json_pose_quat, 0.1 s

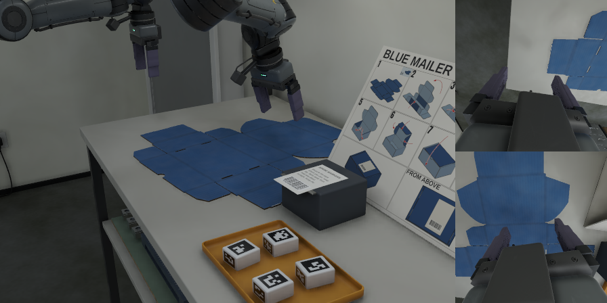R 538 -57 104, 29 6 -96, 27 -96 2, 94. L 339 315 160, 0 0 -100, 0 -100 0, 94. Base. Camera -128 -1113 511, 41 83 -38, 89 -46 -4
{"right": {"position": [0.538, -0.057, 0.104], "rotation": [0.011, -0.980, -0.134, -0.148], "gripper": 0.094}, "left": {"position": [0.339, 0.315, 0.160], "rotation": [0.000, -1.000, 0.000, 0.000], "gripper": 0.094}, "base": [0.000, 0.000, 0.000]}

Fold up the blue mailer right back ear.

{"right": {"position": [0.524, -0.123, 0.082], "rotation": [0.015, -0.990, -0.116, -0.077]}}
